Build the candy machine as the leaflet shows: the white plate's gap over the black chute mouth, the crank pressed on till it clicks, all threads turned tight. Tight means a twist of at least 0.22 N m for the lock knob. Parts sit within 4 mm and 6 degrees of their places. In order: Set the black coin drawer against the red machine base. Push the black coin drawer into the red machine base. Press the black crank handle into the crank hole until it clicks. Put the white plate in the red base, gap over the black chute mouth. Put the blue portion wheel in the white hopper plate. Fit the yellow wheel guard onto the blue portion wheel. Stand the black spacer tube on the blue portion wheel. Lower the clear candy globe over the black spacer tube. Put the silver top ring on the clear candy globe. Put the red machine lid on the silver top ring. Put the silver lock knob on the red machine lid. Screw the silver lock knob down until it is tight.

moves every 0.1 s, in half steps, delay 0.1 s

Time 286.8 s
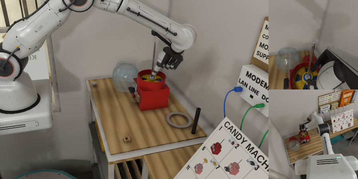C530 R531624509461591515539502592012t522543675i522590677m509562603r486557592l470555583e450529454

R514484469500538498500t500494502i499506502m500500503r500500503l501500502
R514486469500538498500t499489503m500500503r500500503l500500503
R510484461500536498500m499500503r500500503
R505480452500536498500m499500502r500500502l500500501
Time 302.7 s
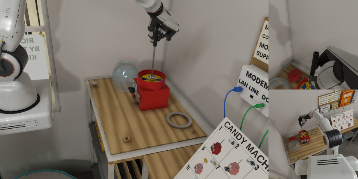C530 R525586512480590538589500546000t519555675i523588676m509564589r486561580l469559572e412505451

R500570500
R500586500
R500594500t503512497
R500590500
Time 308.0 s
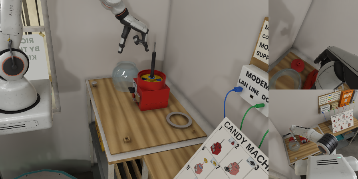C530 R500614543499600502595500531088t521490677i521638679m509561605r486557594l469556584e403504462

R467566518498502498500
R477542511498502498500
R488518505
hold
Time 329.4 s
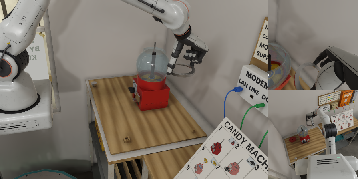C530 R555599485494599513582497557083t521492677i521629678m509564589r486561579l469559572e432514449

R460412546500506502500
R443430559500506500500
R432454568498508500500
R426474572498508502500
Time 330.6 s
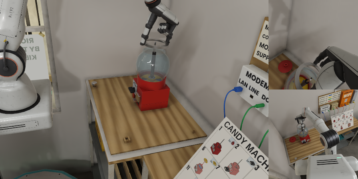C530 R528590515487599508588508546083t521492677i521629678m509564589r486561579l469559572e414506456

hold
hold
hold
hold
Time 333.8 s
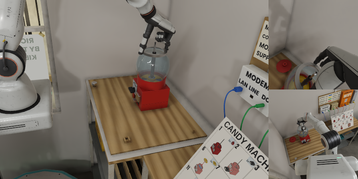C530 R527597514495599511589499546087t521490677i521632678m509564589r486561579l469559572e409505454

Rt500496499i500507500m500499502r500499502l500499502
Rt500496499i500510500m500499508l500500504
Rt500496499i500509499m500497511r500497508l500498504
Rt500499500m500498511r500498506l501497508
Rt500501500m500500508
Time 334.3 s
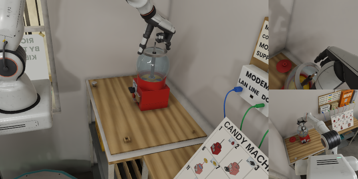C530 R527597514495599512589499546095t521486676i521643678m509562599r486558585l468558577e409505454

Rt500503501r500498505l500501504
Rl501500503
Rm500500501r500499504
Rr500500503
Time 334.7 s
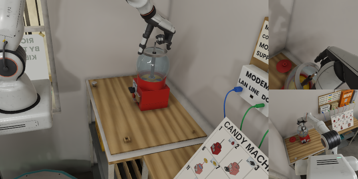C530 R527597514495599512589499546093t521488676i521644677m509562604r486556591l469556583e409505454

R498496498r500501502l501499501
R498482498r500501502
R498464498
R498444498
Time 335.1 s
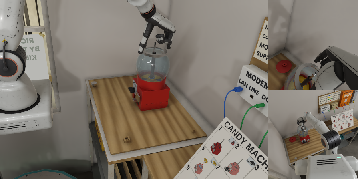C530 R527594514495599512589499546093t521489676i521644677m509562605r486557594l470555585e408504454

R498436498
R498444498
R500460498500500500500
R500478498
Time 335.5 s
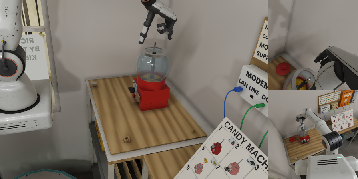C530 R527583514495599512589499546093t521489676i521644677m509562605r486557594l470555585e406504453

R498492498
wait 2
Ri501500500m500500501
Rt500499500i504502500m499501517
Rt500498499i508504500m498516546
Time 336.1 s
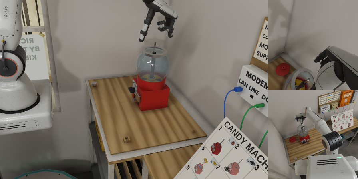C530 R527582514495599512589499546093t521488676i522644677m509561609r486557594l470555585e406504453

Rt500497499i509504500m499558566
Rt500497499i508502500m501575553
Rm502561524
Rm501532502
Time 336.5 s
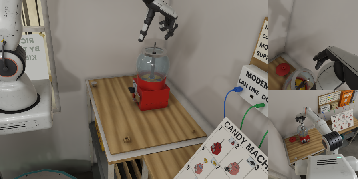C530 R527582514495599512589499546134t521485675i533648677m508633679r486557594l470555585e406504453

Rm501516499
hold
hold
hold
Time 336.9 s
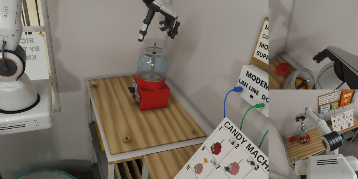C530 R527582514495599512589499546136t521484675i533648677m509649678r486557594l470555585e406504453

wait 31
R491502519496504500500t500509502i501496501m500496500
R484510541492510502500t500515502i501491501m500490500
R480524567488514503500t500516501i500488500m500488500
R478538581486516503500t500511500m500488500
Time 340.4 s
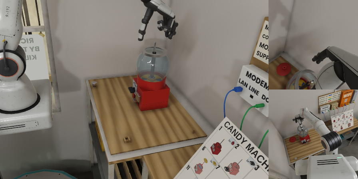C530 R525585522494600507592503540119t521498677i534638679m509640678r486557594l470555585e407504456

R485556585486514501500t500509499i500492499m500488500
R493568583490512499500t500511500i500489500m500488500
R498578574494510498500t500513500i500487500m500488500
R502584566496506498500t500512500i500488500m500488500
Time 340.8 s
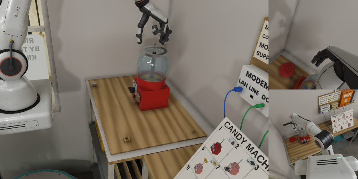C530 R523599540494600498595506530091t521512677i533624678m509624678r486557594l470555585e415508466

R507588560498504496500t500510500i500488500m500488500
R511590555500502494500t500509500i500488500m500488500
R513592549502502494500t500509500i500488500m500488500
R515596547504500494500t500509500i500488500m500488500
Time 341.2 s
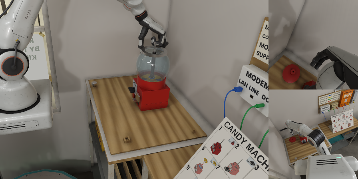C530 R525619552496600496596505528064t521524677i533609678m509609678r486557594l470555585e423516477

R518598541506500492500t500508500i500495500m500495500
R520596539506498492500t500502500i500496500m500496500
R522592535506498494500t500502500
R520586529506498494500t500502500i500497500m500497500r500500499
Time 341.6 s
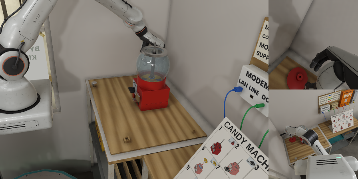C530 R530641562500600498596500529050t522530677i533602678m509602678r486557594l470555585e432526487

R515568521506498494500t500501500i500499500m500499500r499500500
R511542513t500501500
R506518506504500496500m500501500
hold
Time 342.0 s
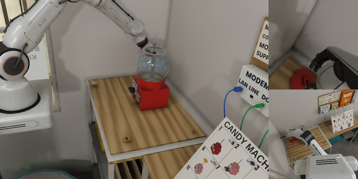C530 R532652566503600501595497530048t522532677i533601678m509601678r485557594l470555585e436532491

hold
hold
hold
hold
R495514490
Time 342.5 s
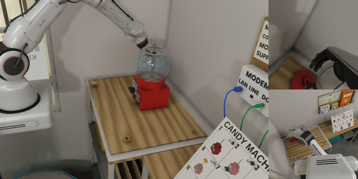C530 R532652566504600501595496530048t522532677i533601678m509601678r485557594l470555585e436532491

R493530486
R493538486
R495534490
R498530494
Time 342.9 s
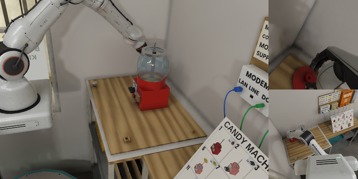C530 R531659564504600501595496530048t522532677i533601678m509601678r485557594l470555585e437534492

R498526496
R498514498
hold
hold
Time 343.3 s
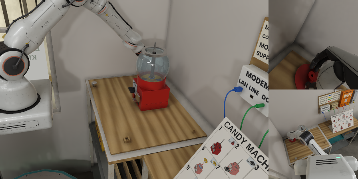C530 R531663564504600501595496530048t522532677i533601678m509601678r485557594l470555585e438535493

hold
Rt500503500i500497500m500497500
Rt500509500i500492500m500492500
Rt500512500i500488500m500488500
Rt500512500i500488500m500488500
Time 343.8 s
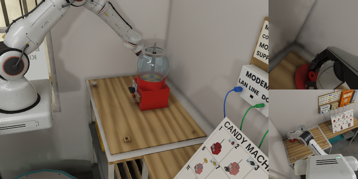C530 R531663564504600501595496530033t522539677i533593678m509594678r485557594l470555585e438535493

Rt500503499i500498499m500498499
Rt500508497i500498498m500498498r500501497l500501498
Rt501515495i499495498m499495497r500500496l501500496
Rt501517495i499492498m499492497r500500496l501501496
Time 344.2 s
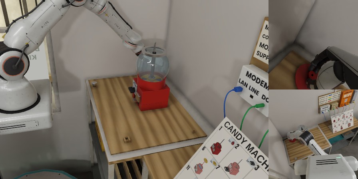C530 R531663564504600501595496530024t522545676i534589677m509590677r486557591l470556583e438535493

Rr500500496l501501496
Rt501515496i499492498m500491497r500501496l501501496
Rr500501496
Rr500501496l500501497
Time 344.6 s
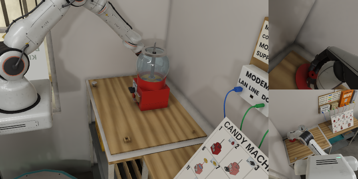C530 R531663564504600501595496530021t522546676i534588677m508590677r486557586l470557578e438535493

Rr500501496l500501497
hold
Rr500501497l500501497
hold
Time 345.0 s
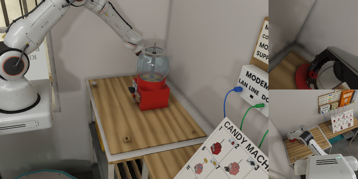C530 R531663564504600501595496530021t522546676i534587677m508590677r486558582l469558574e438535493

Rt500515496r500502498l500501498
R500496496
Rr499502498
hold
R498496498
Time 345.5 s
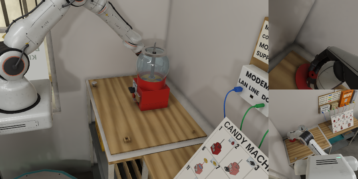C530 R531663564504600501595496530021t522546676i534587677m508590677r486560580l469559572e438535493

R498486498
R500466498
R506444494
R513430489
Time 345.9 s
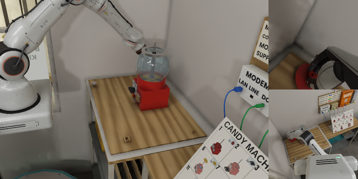C530 R532657564504600501595496530021t522546676i534587677m508590677r486561579l469559572e437532491

R525426483
R539424476500498500500
R550422469
R556418465500498502500
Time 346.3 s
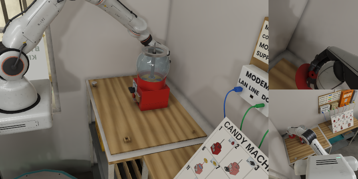C530 R540641559504600501595496531021t522546676i534587677m508590677r486561579l469559572e436528486

R556412461500496500500
R552410455
R541410450500496500500
R535410446500496500500
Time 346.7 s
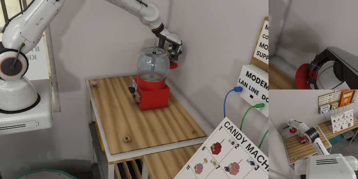C530 R552622550503600501594496533021t522546676i534587677m508590677r486561579l469559572e437525479

R527412438500496500500
R516412433500496500500
R508412427500494500500
R504416426500494500500
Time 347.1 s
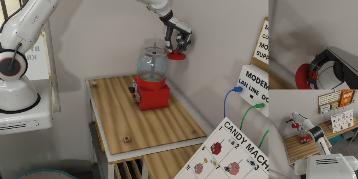C530 R556603536504600502593496537021t522546676i534587677m508590677r486561579l469559572e434520471

R502418424500496500500
R500418424498496500500
R492420424498494500500
R484426421500494500500t499515496i498492498
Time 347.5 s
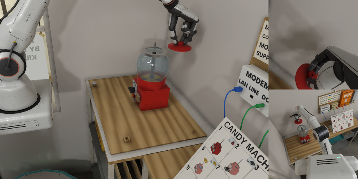C530 R556586520504600502591496541021t522546676i534587677m508590677r486561579l469559572e429514463

R465436418500494500500
R446454421498494502500
R430472428498496502500
R423492440498496502500
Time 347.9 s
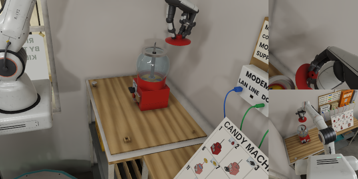C530 R546575504505600502589495544021t521546676i533587677m508590677r486561579l469559572e416507454

R427506454
R444510471500498502500
R465508482
hold
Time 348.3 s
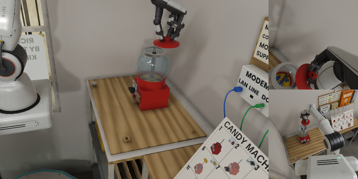C530 R534577496505600503589494546021t521545676i533587677m508590677r486561579l469559572e403503450

R496500498
R498500500498500502500
hold
hold
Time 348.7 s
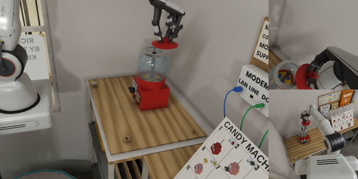C530 R534577496504600502589496546021t521545676i533587677m508590677r486561579l469559572e404503450

R489498517500500502500
R480498535
R471498556500498502500
R465498564502498502500
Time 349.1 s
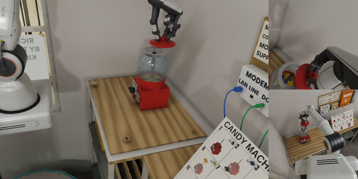C530 R530577504502600502589497546021t521545676i533587677m508590677r485561579l469559572e403503451

R467498558502500502500
R476498539502500502500
R487498519
hold
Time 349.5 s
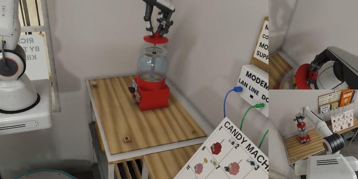C530 R525578513501600503589498546021t521545676i533587677m508590677r485561579l469559572e402503452

hold
hold
hold
hold
R498498498
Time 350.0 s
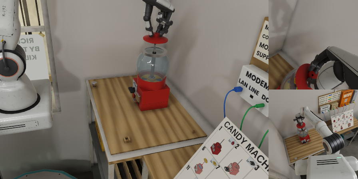C530 R525578513501600503589498546021t521545676i533587677m508590677r485561579l469559572e402503452

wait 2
R498500498
R500502500
R500504500
R498504498
R496504498
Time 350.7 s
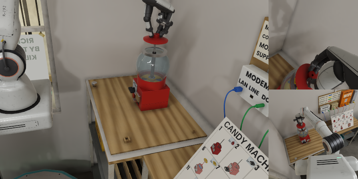C530 R525579514501600503588498547021t521545676i533587677m508590677r486561579l469559572e402503453

R498504498t501515496i498492497
R498506498
R498506498
R498502498
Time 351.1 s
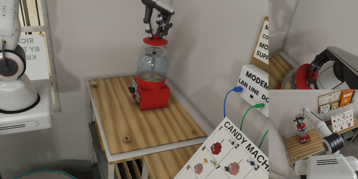C530 R525581514501600503589498547021t521545676i533587677m508589677r485561579l469559572e402503453

hold
hold
R498502498
R498508498
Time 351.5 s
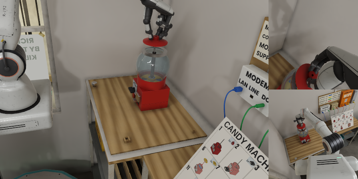C530 R525581514501600503588498547021t521545676i533587677m508589677r485561579l469559572e402503453

R498510498m501493497
R500506498
R498508498
R498510498
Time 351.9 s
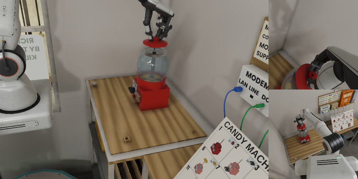C530 R525583514501600503588497547021t521545676i533587677m509589677r486561579l469559572e402503453

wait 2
R496504498
R496500498
R496500496
R498500494
